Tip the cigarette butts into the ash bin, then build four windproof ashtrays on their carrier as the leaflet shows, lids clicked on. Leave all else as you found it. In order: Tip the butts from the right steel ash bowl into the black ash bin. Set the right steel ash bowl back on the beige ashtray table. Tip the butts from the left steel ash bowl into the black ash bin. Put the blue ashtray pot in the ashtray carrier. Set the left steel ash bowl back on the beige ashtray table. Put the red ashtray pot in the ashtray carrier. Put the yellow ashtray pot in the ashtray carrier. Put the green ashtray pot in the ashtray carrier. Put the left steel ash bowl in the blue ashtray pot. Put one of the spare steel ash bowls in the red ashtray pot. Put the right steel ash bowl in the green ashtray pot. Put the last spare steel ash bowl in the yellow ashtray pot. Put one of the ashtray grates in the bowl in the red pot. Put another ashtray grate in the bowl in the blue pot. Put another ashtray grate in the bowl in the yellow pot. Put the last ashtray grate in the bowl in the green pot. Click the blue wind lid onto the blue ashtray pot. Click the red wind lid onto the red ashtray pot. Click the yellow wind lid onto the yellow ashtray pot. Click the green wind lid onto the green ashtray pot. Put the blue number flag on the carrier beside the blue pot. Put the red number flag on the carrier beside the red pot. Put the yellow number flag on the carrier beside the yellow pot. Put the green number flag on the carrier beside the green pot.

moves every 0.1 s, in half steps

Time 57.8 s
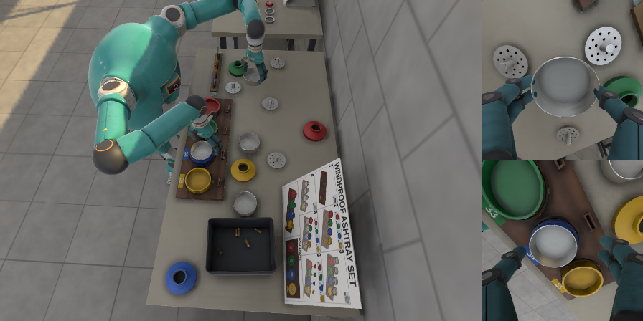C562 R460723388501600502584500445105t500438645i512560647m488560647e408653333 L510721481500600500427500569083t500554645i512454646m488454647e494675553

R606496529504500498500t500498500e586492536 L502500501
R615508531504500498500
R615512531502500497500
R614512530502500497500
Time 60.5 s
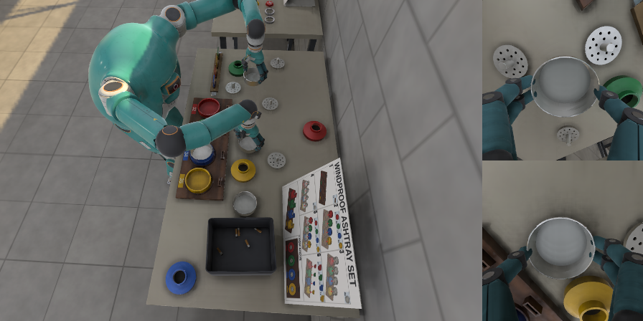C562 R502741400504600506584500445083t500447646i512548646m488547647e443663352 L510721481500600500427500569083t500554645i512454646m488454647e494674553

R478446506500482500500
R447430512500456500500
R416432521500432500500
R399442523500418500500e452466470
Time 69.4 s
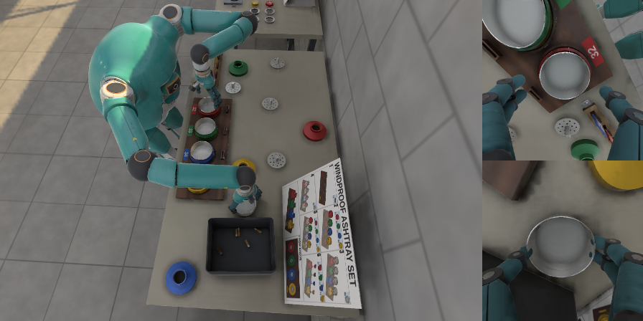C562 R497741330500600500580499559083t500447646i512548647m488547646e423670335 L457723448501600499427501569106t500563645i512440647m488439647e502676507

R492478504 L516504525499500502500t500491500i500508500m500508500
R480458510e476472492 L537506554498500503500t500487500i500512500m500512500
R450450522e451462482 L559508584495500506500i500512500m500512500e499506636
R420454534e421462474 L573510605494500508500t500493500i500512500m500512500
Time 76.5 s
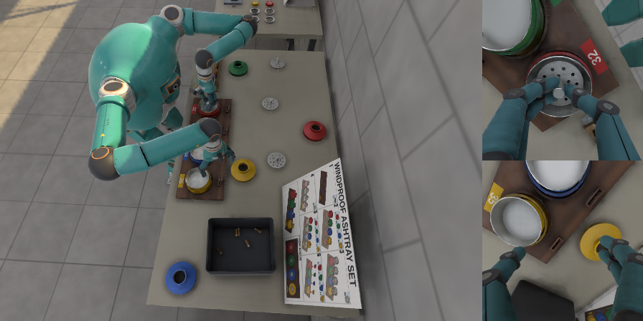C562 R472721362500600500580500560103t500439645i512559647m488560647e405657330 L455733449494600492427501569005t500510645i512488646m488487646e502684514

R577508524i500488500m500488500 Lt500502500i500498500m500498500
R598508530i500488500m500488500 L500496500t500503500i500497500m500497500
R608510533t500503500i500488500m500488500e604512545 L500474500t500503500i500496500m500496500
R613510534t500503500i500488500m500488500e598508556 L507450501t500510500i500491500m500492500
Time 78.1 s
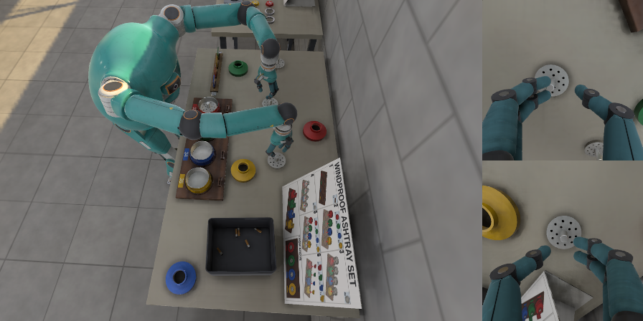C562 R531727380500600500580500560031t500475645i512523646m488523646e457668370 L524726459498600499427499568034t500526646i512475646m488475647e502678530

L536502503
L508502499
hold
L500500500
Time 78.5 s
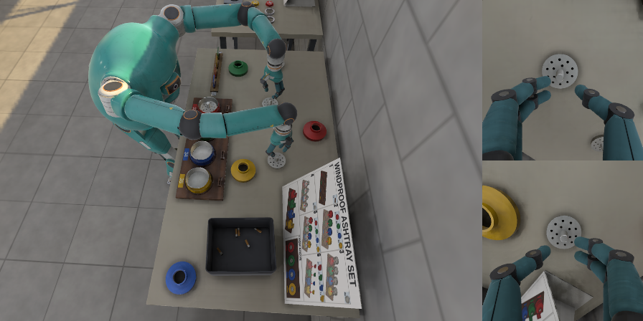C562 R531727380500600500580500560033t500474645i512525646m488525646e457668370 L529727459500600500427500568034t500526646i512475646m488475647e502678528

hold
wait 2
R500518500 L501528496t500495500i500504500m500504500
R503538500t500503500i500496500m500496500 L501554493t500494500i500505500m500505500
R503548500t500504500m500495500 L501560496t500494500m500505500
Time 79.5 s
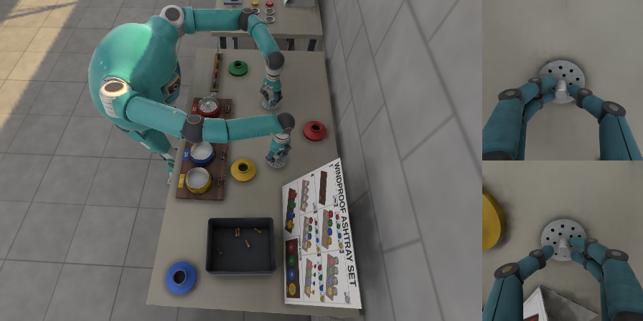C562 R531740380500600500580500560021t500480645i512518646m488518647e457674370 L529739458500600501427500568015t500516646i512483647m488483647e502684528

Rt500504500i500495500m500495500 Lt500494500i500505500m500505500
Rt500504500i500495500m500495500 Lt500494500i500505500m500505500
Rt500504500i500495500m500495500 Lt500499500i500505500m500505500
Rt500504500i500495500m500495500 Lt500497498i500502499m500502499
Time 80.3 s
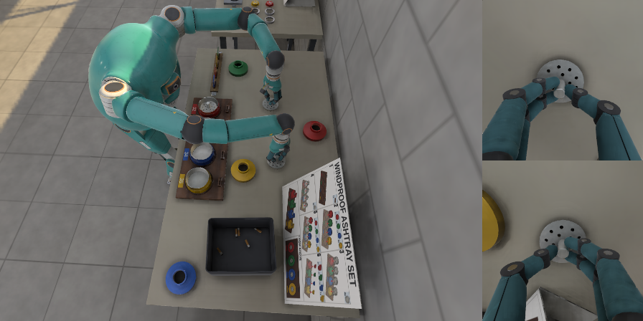C562 R531740380500600500580500560008t500485645i512510647m488510647e457674370 L529739458500600500427500568005t500510645i512488646m488488647e502683528

R492478501500498500500t500508497i500495498 L491478495m500507497
R479456501t500506498i500497499 L477458487500502500500
R451448505500498500500t500506498i500496498 L449456468
R423450508500496500500i500495498m500496498 L421468454500502500500
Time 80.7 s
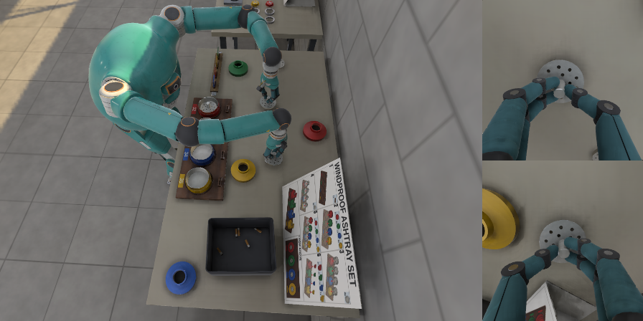C562 R525733380500600500580500561006t500487645i512510647m488510647e453669363 L523732455500600500428500569005t500510645i512488646m488488646e502680526

R403454508502494501500t500506498m500495498e433454423 L403474443500504500500
R391454510502492501500t500507498i500494498e427456428 L394478438500504500500
R401462510502494501500t500508497m500494498e433464443 L389480434499504502500
R425472508502496501500i500493498 L386480435500504503500
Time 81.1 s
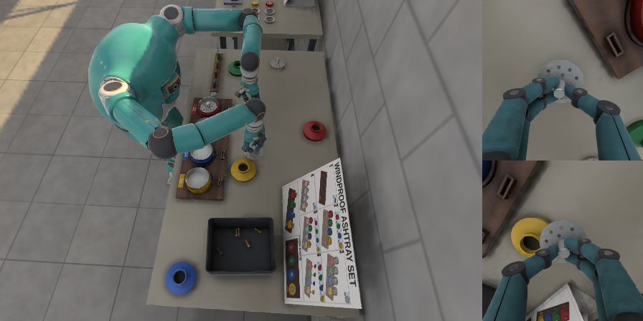C562 R504723382501600500577499564005t500487645i512510647m488509646e437660347 L500727441501600500430500571005t500510645i512488646m488488646e502679516

R455486506t500507497 L385482433502504501500
Ri500493497 L387482433500504500500
L389480434499504502500
L389480437499504502500
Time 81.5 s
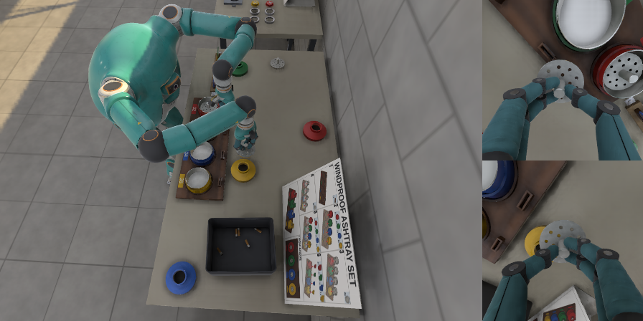C562 R498721383500600500576500565005t500487645i512510647m488509647e434658345 L475723427500600501432500573005t500510645i512488646m488488646e500676496

L406484448
L429488461500502500500
L460494477
hold
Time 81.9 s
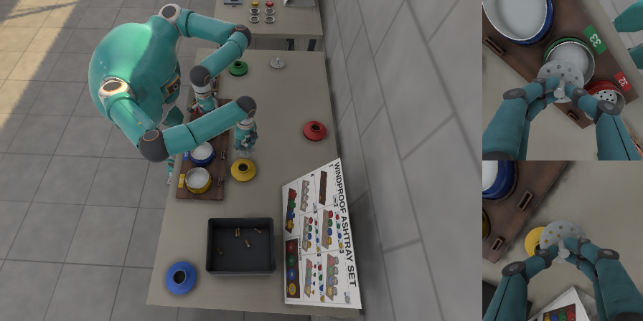C562 R498721383500600500576500565005t500487645i512510646m488509646e434658345 L459721418501600501433500574005t500510645i512488646m488488646e494674482

L500500500
L502500501499500502500
hold
B503498493
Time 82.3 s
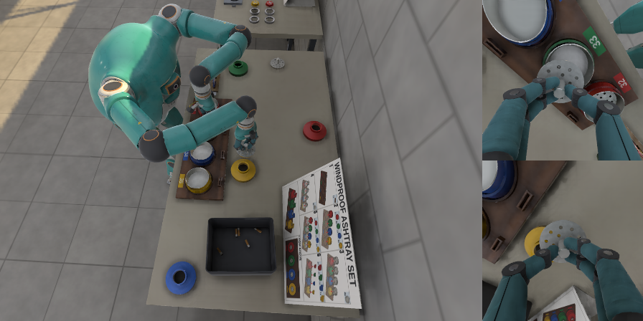C562 R498721383500600500576500565005t500487645i512510646m488509646e434658345 L459721418500600500433500574005t500510645i512488646m488488646e494674483

B508495478
B514491461
B519488448
L501500496 B522486441
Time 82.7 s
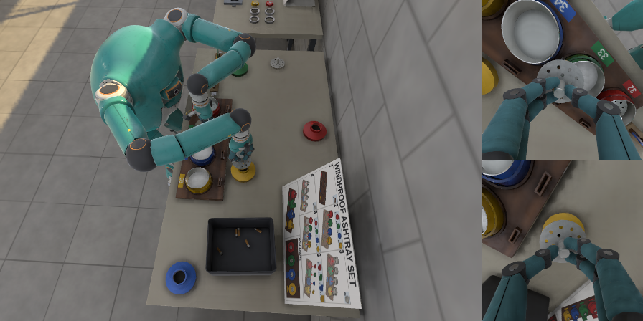C562 R492721366500600500582500557005t500487645i512510646m488509646e425658335 L457721405500600500441500581005t500510645i512488646m488488646e500674466

B521486443
B517489452
B511492467
B505497485
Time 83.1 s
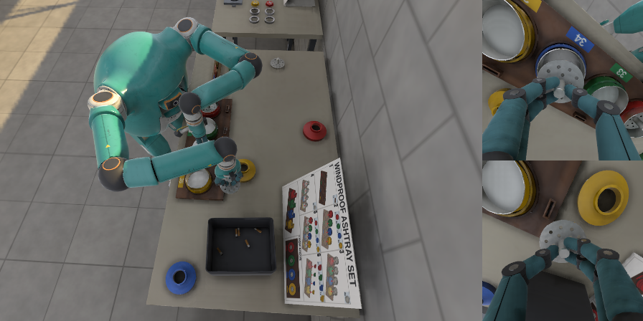C562 R482722343500600501590500544005t500487645i512510646m488509646e410658323 L453721387500600501454500589005t500510645i512488646m488488646e503674441

hold
hold
hold
hold
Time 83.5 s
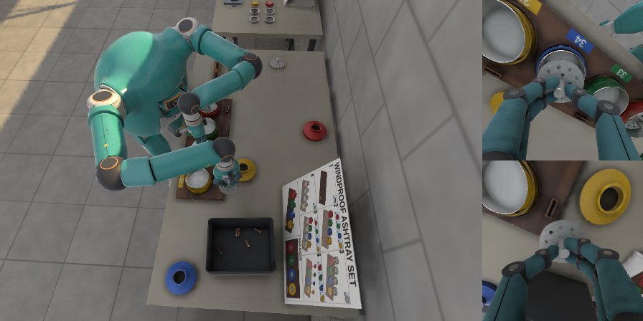C562 R482721344500600500590500544005t500487645i512510646m488509646e410658323 L453721387500600500454500589005t500510645i512488646m488488646e503674441

hold
hold
hold
L494510501498502499500
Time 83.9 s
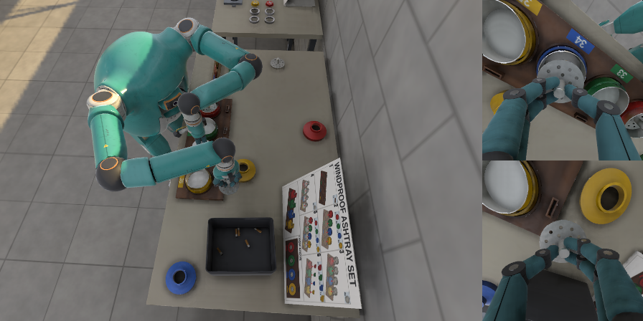C562 R482721343500600500590500544005t500487645i512510646m488509646e410658323 L452721387500600500454500589005t500510645i512488646m488488646e503674441

L490520500
L493520499
L498518499
L500518500
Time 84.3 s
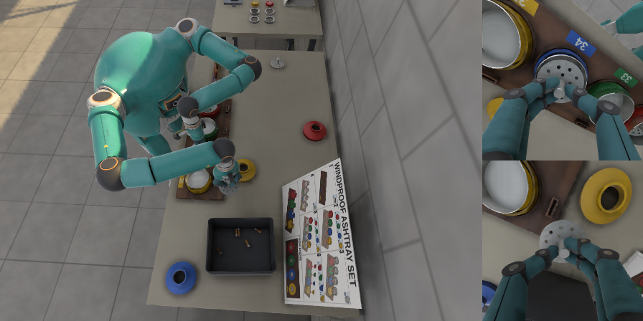C562 R482721343500600500590500544005t500487645i512510646m488509646e410658323 L451725387501600500455501589005t500510645i512488646m488488646e503677440

L500518500
L500522500
L500528500
L499530502
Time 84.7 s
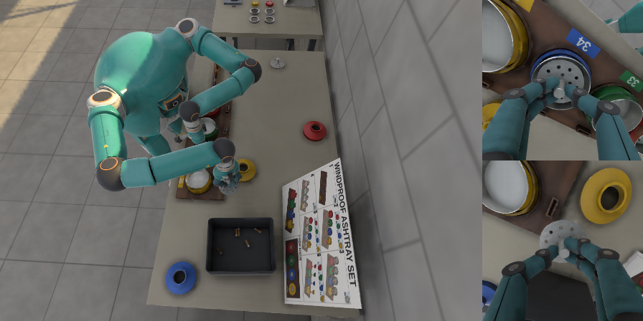C562 R482721343500600500590500544005t500487645i512510646m488509646e410658323 L451731387501600500455501589005t500510645i512488646m488488646e503680440

L500528500
L500518500
hold
hold
L500504500501500498500t500495498i500504498m500505498
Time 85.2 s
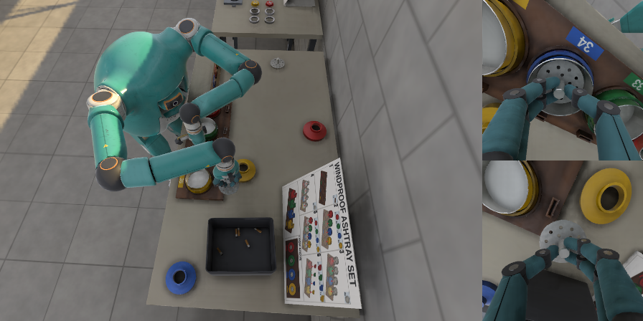C562 R482721343500600500590500543005t500487645i512510646m488509646e410658323 L451733387501600499455501589005t500510645i512488646m488488646e503682441

L500502500t500498499i500502499m500502499
Lt500501500i500499500m500499500
R497500500 L500498500t500502500i500498500m500498500
R479498507 L500474500t500503500i500496500m500497500
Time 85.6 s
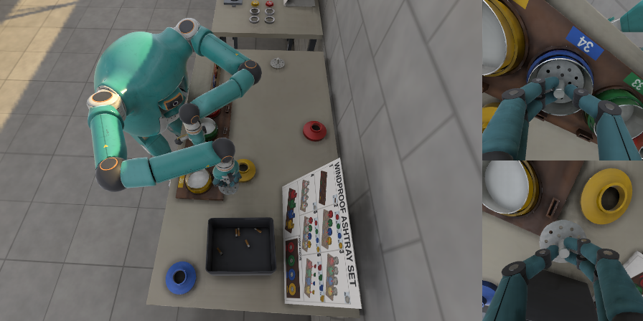C562 R481721344500600500590500544005t500487645i512510646m488509646e410658323 L451733387501600500455501589009t500512645i512486646m488486646e503681440

R459498514 L505448506t500500499i500499500m500499500
R432496523 L521444534500492500500t500506500i500495500m500495500
R411498533500498500500 L541456567500486500500t500513500i500489500m500489500
R403498534 L562476593500480500500i500491500m500491500
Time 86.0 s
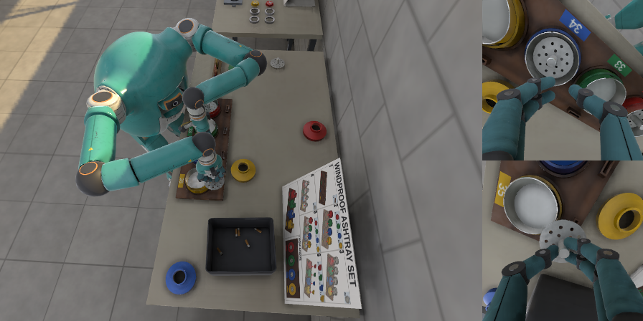C562 R465721349501600500590499544005t500487645i512510646m488509646e398657319 L458722397502600499449502586024t500521645i512479646m488479646e508676447

R406496533e427484489 L572494609502476501500
R424496527 L575504616502476501500m500497500
R447498520 L575506616502476501500
R473500509500498503500 L576506617502476501500i500499500
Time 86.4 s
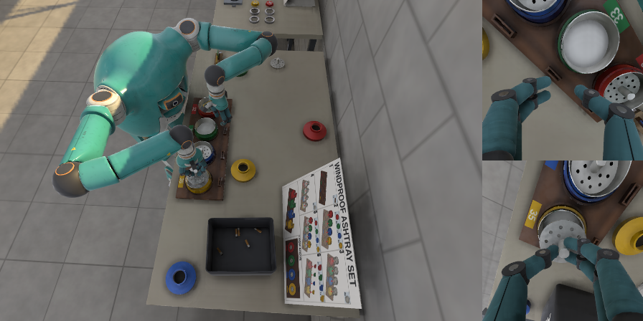C562 R450720354501600500590500544005t500487645i512510646m488509646e385655317 L474723422501600499434501575033t500526645i512476646m488475646e521677475

L576504617503476500500
R499500502 L575506619503476500500
L575506616503474500500e478472672
L575504616503476500500
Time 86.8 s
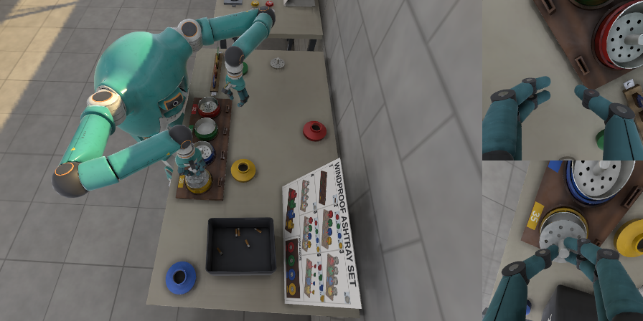C562 R449720354500600500589500545005t500487645i512510646m488509646e385655317 L491724448501600500421501561034t500526645i512475646m488475646e520674512

L575504616500476500500
L575504616500476500500
L576504617503476500500
L575504616503474500500
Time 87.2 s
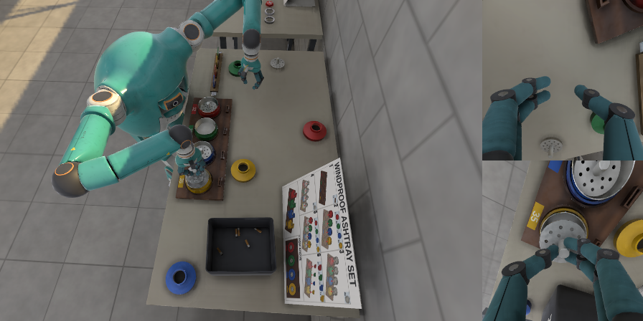C562 R449720354500600500589500545005t500487645i512510646m488509646e385655317 L507725474500600500411500545034t500526645i512475646m488475646e501661545

L575504616501474498500
L575502616500476500500
L576502617500476500500e428456531
L575504616501476498500
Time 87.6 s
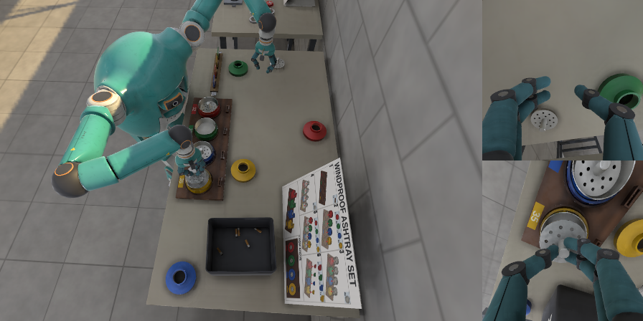C562 R449720354500600500589500545005t500487645i512510646m488509646e385655317 L524726499499600500404500528034t500526645i512475646m488475646e482648556

L573506615501476498500
L573506615501476498500
L570504609501478498500
L554502587503482500500
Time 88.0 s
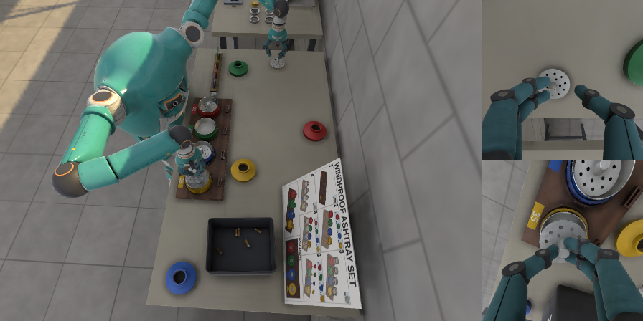C562 R449720354500600500589500545005t500487645i512510646m488509646e385655317 L539727524500600500401500510034t500526645i512475646m488475646e477645557

L539502563503486500500
L521502532
L505500509
L500500500500500500500
hold
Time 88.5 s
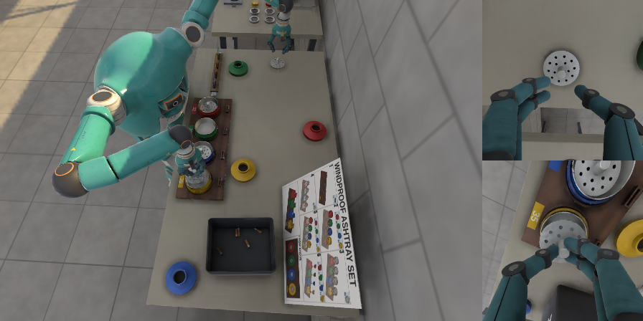C562 R449720354500600500589500545005t500487645i512510646m488509646e385655317 L543727530500600500400500506034t500526645i512475646m488475646e478645557

hold
R500514503501500496500 L501518493
R500528503503500492500 L500534487t500496500i500503500m500504500
R499528502 L499544489i500504500
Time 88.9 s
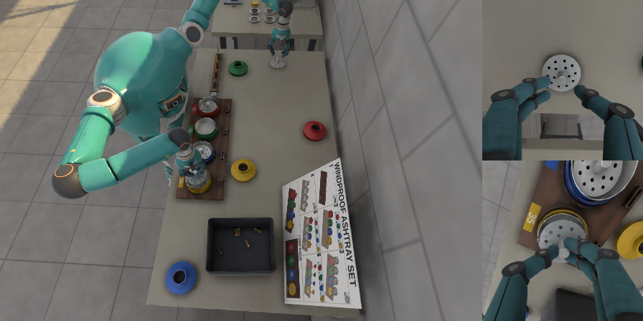C562 R449724355503600501589497545005t500487645i512510646m488509646e384656317 L543732528500600500400500506031t500524645i512476646m488476646e479646557

R500520500 L499544494t500496500m500504500
R500518500 L500540497t500496500i500504500m500504500
R500518500 L501530498t500496500i500504500m500504500
R500522500 L500516500t500496500m500504500
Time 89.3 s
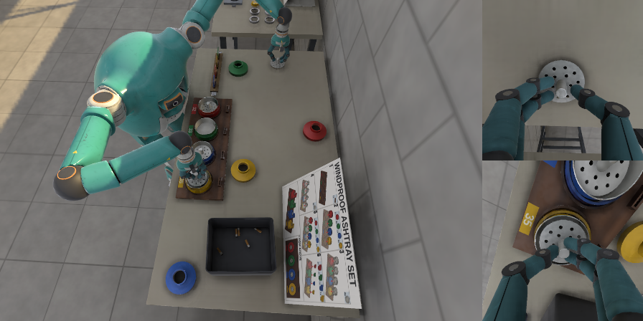C562 R450728355503600501589497545005t500487645i512510646m488509646e384658316 L543740527499600500400499506021t500519645i512481646m488481646e482649556

R500528500498500499500 L500506500t500496500i500504500m500504500
R500532500 Lt500496500i500504500m500504500
R500530500 L500500500t500496500m500504500
R500518500 Lt500496500i500504500m500504500
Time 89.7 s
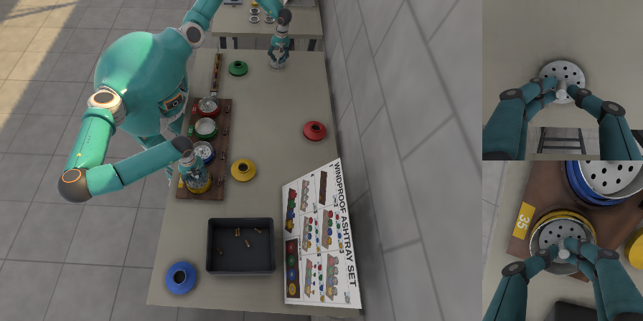C562 R450734355504600500589497545005t500487645i512509646m488508646e385661316 L543740527500600500400500506012t500515645i512485646m488485646e483649556

Re502496501 Lt500496500i500504500m500504500
Rt500508497i500495498m500496498 Lt500496500m500504500
Lt500501500i500504500m500499500
Rt500506498i500496499m500497499 L500496497i500504501m500499500
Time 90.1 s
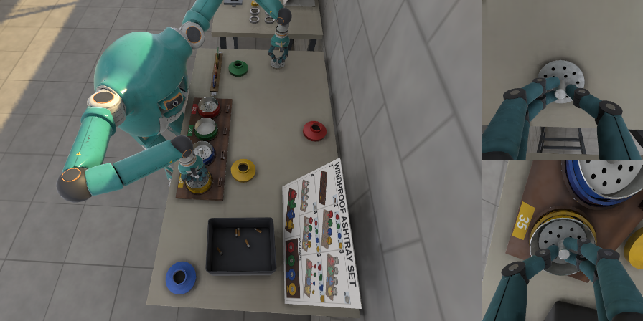C562 R450734355504600500589496545005t500487645i512509646m488509646e385660316 L543740527500600500400500506009t500513646i512488646m488486647e483649556

Rt500502500i500499500m500499500 L495478486
R498502499t500499500i500501500m500501500 L488458470t500495498i500500499m500504499e485494506
Rt500498500i500502500m500502500 L469460436t500492498i500502498m500506498
R500498500t500497500i500503500m500504500 L455472402t500492498i500502498m500506498
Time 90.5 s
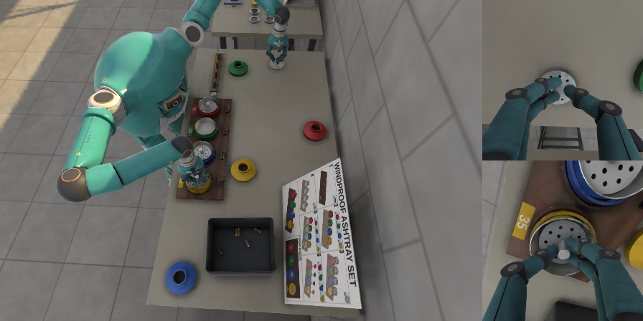C562 R449734355504600501589496545008t500485645i512511646m488510646e385660316 L538732517500600500400500506001t500509644i512491646m488490646e481648557

R500476500t500496500i500504500m500505500 L445482384500500500500t500494498m500505498
R501452493t500490500i500512500m500514500 L442486379t500499502i500502501m500502501
R497448462t500492500m500511500 L437488378t500500502
R492458425t500498500i500505500m500505500 L436490380t500500502i500502501m500501502
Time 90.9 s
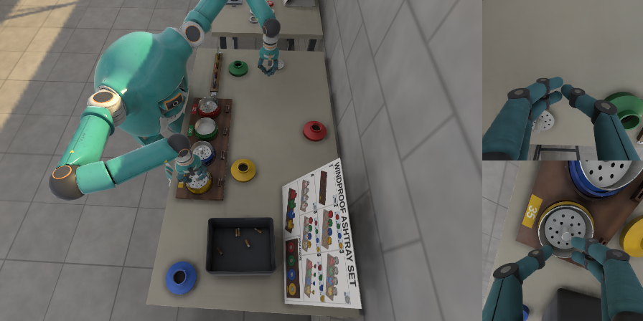C562 R449725349504600500589496545028t500477645i512521646m488521646e382657316 L525729491500600501400500506000t500506645i512493646m488492646e487652554

R488482395500500503500t500493500i500508500m500508500 L432490382i500503501m500503501
R487502376t500486500i500515500m500515500 L427488382t500498499i500501499m500501499
R488512369t500477500i500523500m500523500e464504500 L420490388t500495498i500504498m500504498e580556433
R486514368499500502500t500474500i500527500m500527500e477502500 L416490392t500491496i500506497m500506497e577550410
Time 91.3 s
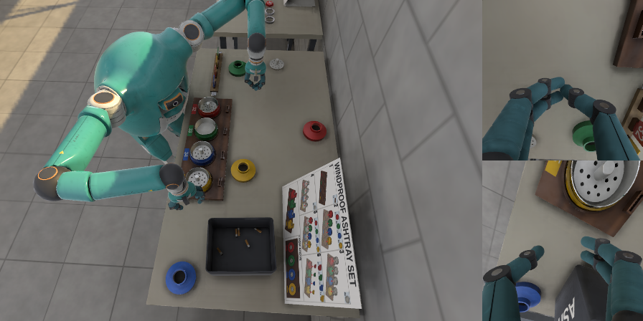C562 R446725322502600501589497545060t500460646i512538647m488538647e371658316 L508727465500600500400500506000t500504645i512495646m488494646e504664543

R486514368t500473500i500528500m500528500e490504500 L413488397i500506498
R486516368t500477500i500526500m500523500 L409488399499498502500t500498500i500502500m500501500
R486516368496500502500m500517500 L403488403t500499500i500501500
R486516368t500489499 L397490408
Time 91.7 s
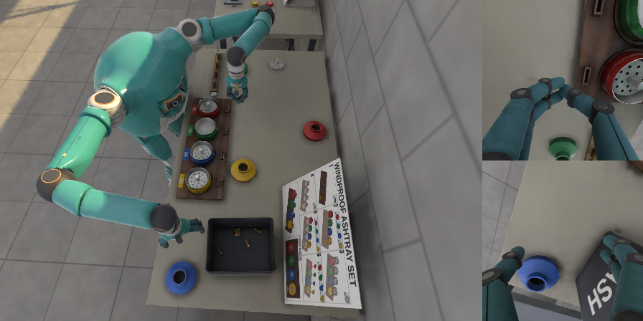C562 R443729293501600501589499545115t500434646i512567647m488566647e371660316 L487724444500600500400500506000t500504645i512495646m488495646e520674514

R488514372499500502500 L395490414t500498499i500502499e522510338
R489514377499500502500 L392488417e503498336
R492512400t500499500 L392488417499500502500e485494337
R494508429t500501501 L396490422e469492350
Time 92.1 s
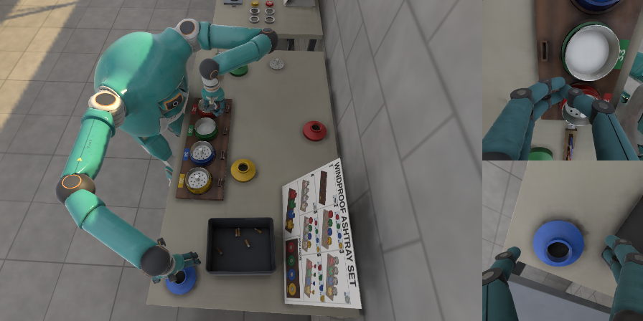C562 R441731270500600501589499545121t500430645i512568647m488568647e381665315 L467722427501600501400501506000t500504645i512495646m488494646e521674477

R497504465 L415492437
R500502490t500501500 L440494456
L469496478
hold
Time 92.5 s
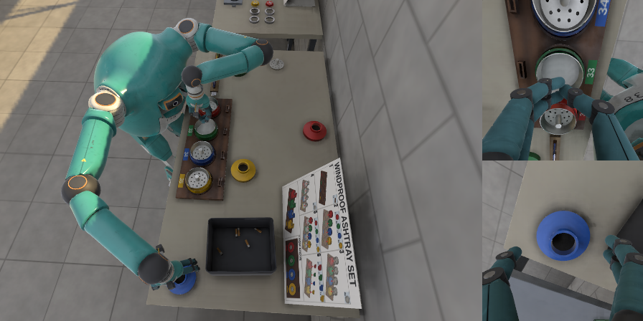C562 R440732266500600501589499545120t500431646i512568647m488568647e384667315 L453720417500600500400500506000t500504645i512495646m488494646e515673458

hold
hold
hold
hold
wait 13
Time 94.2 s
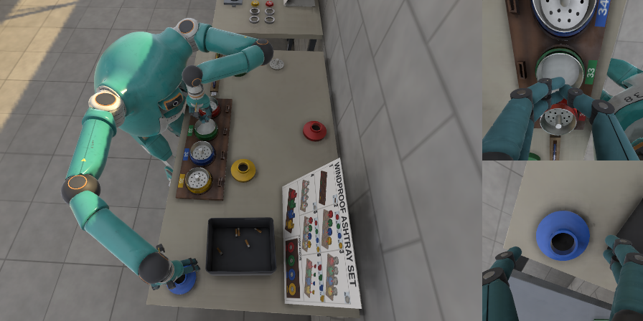C562 R440732266500600500589500545120t500431645i512568647m488568647e384667315 L453720417500600500400500506000t500504645i512495646m488494646e515673458

L521502516t500500499i500500499m500499500
L547502534t500509501i500492501m500492501
L574504555t500519501i500483501m500484501
L592506571t500521501i500481501m500482501
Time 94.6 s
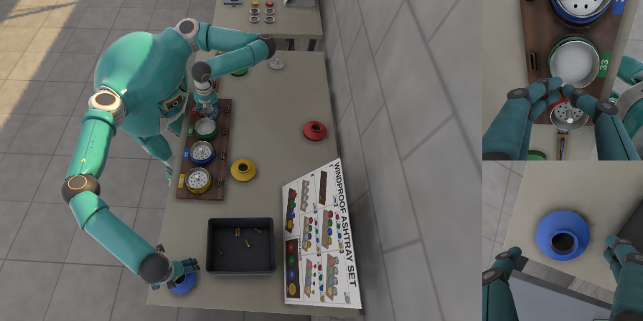C562 R440732266500600500589500545120t500431645i512568647m488568647e384667315 L463721424500600500400500506006t500512646i512489647m488488647e520674472

L601506578m500487500
L603506580e506496659
L600506583e487486657
L598506586e471482655
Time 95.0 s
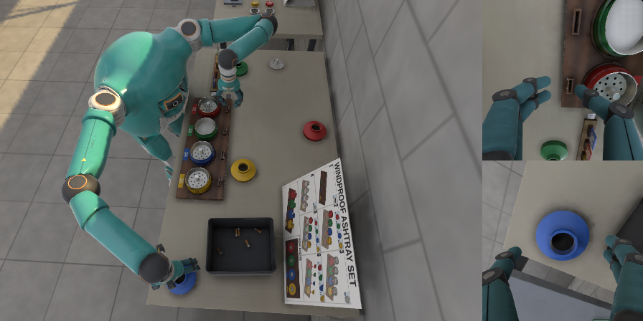C562 R440732266500600500589500545120t500431645i512568647m488568647e384667315 L485722442499600500400499506034t500526646i512475647m488476647e522674507

L594506591e453472649
L592506594501500498500
L588506599
L583506602
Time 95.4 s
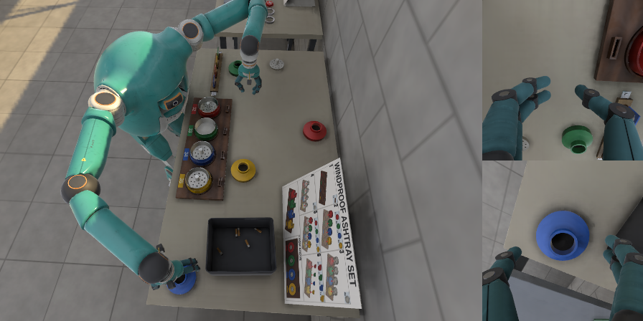C562 R440732266500600500589500545120t500431645i512568647m488568647e384667315 L505724462499600500400499506034t500526646i512475647m488475647e509666537

L579504604
L574506608
L568506611
L564504613e429452536
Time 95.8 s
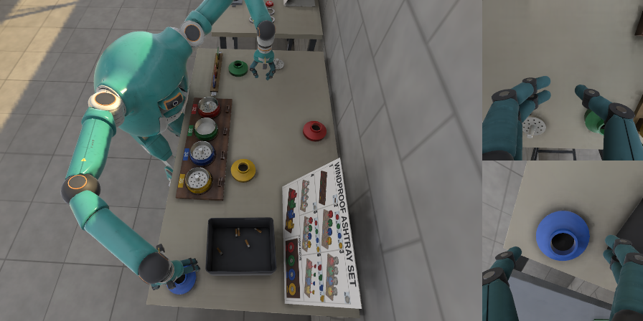C562 R440732266500600500589500545120t500431645i512568647m488568647e384666315 L522725486499600500400499505034t500526646i512475647m488475647e490653553

L560504615
L556506617
L553506617
L550504612
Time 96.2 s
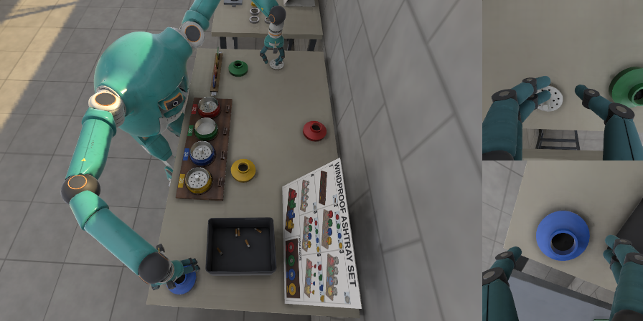C562 R440732266500600500589500545120t500431645i512568647m488568647e384667315 L535726512500600499400500505034t500526646i512475647m488475647e479646557

L540504589
L528504562
L516502532
L505500509
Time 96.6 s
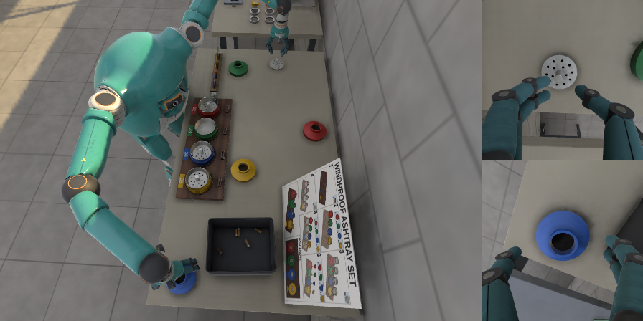C562 R440732266500600500589500545120t500431645i512568647m488568647e384667315 L541727526500600499400500506034t500526646i512475647m488475647e477645557

hold
hold
L502528497t500494500i500506500m500506500
L506556495
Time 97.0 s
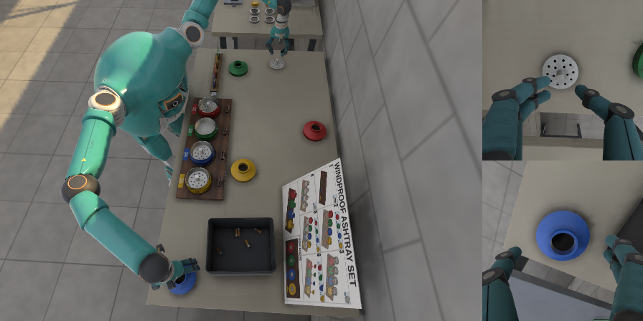C562 R440732266500600500589500545120t500431645i512568647m488568647e384667315 L542729526500600499400500506032t500525646i512476647m488476647e478645557

L504562495t500494500i500506500m500506500
L501550498t500494500i500506500m500506500
L500528500t500494500i500506500m500506500
Lt500494500i500506500m500506500
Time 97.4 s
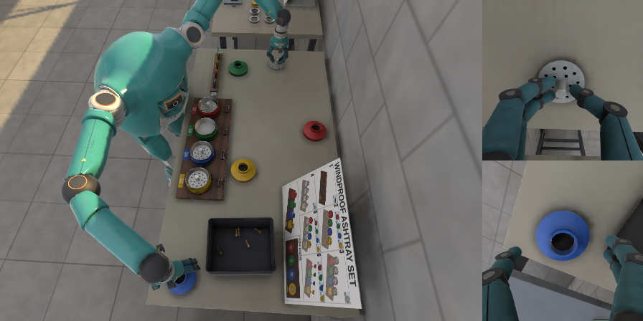C562 R440732266500600500589500545120t500431645i512568647m488568647e384667315 L542740526500600500400500506017t500517646i512483647m488484647e482648556

Lt500494500i500506500m500506500
Lt500494500i500506500m500506500
Lt500499500i500506500m500506500
Li500507499m500501499
